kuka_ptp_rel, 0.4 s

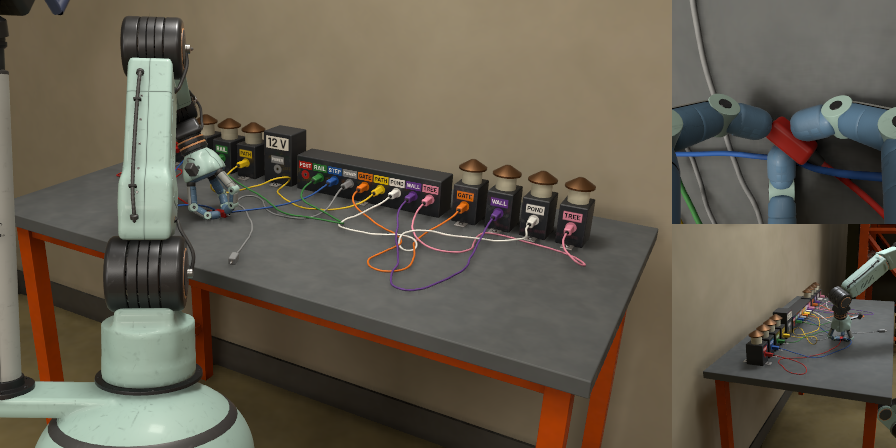R joints -6 13 98 -25 74 -42, 432 -56 5, -24 -41 -88, 46 75 -47, 16, tips 0 -17 132, 12 6 132, -16 7 131. Torso joints 17. Base. Camera -1051 -278 582, 93 -1 -37, -1 -100 2

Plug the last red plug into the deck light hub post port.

PTP_REL {A1 0.01, A2 -0.07, A3 -0.38, A4 0.17, A5 0.55, A6 -0.10}
GRIP(0.0)
SET_thumb({thumb_x 0.0, thumb_y 7.9, thumb_z -2.9})
SET_index({index_x -5.2, index_y -2.7, index_z -5.1})
SET_middle({middle_x 9.0, middle_y -5.3, middle_z -5.5})
